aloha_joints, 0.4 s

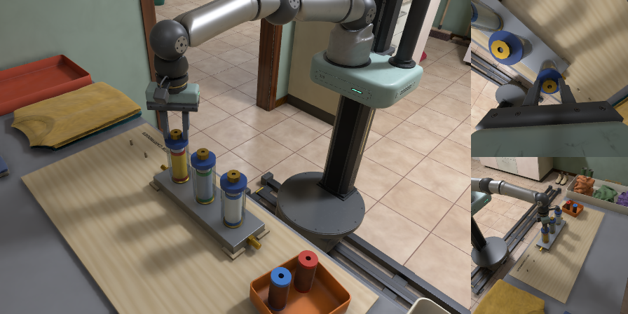R joints 5 71 27 26 -25 84 -39, 779 7 183, 3 0 -100, 71 -70 2, 35. Torso joints 580. Base. Camera 1173 619 688, -54 -56 -63, -73 69 1
[0.088, 1.246, 0.466, 0.447, -0.444, 1.461, -0.686, 0.32, 0.580, 0.000, 0.000, 0.000]

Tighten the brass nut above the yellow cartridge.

[0.103, 1.252, 0.536, 0.448, -0.505, 1.470, -1.537, 0.32, 0.580, 0.000, 0.000, 0.000]
